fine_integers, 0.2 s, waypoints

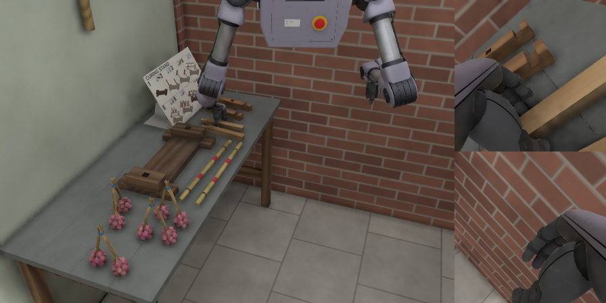R 281 -330 201, 0 0 -100, 100 0 0, 34, tips 15 22 124, 23 71 125, 5 71 125, -13 71 122, -33 72 109. L 332 358 18, 0 -1 -100, -94 35 0, 41, tips 15 -19 125, 23 -75 125, 5 -75 125, -13 -76 122, -34 -76 109. Base. Camera -1520 61 1121, 82 12 -56, 12 -99 -3
28066,-33043,20096,-22158,-22253,12,3418,1528,2209,12427,2267,7141,12530,500,7113,12530,-1295,7141,12180,-3330,7203,10935,33245,35760,1836,17877,-25749,37,4130,1489,-1877,12470,2303,-7514,12536,500,-7500,12530,-1337,-7607,12178,-3421,-7635,10937,0,0,0

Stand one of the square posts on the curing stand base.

28036,-33027,20146,-22151,-22250,8,3399,1527,2226,12426,2249,7147,12528,500,7109,12534,-1292,7211,12180,-3336,7204,10932,33279,35793,1903,17903,-25769,40,2509,1488,-2874,12470,2200,-6633,12536,500,-6604,12531,-1233,-6710,12178,-3265,-6804,10938,9,16,-9
